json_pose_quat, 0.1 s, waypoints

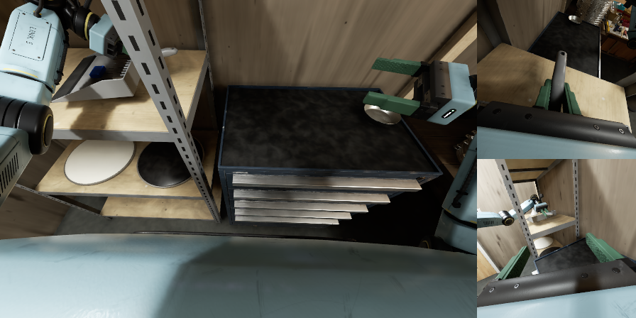R 407 -259 1155, 46 89 -7, 89 -45 7, 110. L 594 279 1104, 14 -81 -57, -99 -17 0, 22. Camera 92 3 1338, 55 2 -83, 3 -100 0
{"right": {"position": [0.407, -0.259, 1.155], "rotation": [0.335, -0.610, -0.403, -0.594], "gripper": 0.110}, "left": {"position": [0.594, 0.279, 1.104], "rotation": [0.299, 0.678, -0.572, 0.353], "gripper": 0.022}}

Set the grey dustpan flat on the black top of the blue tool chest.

{"right": {"position": [0.407, -0.260, 1.156]}, "left": {"position": [0.594, 0.278, 1.107], "rotation": [0.296, 0.677, -0.573, 0.353], "gripper": 0.000}}
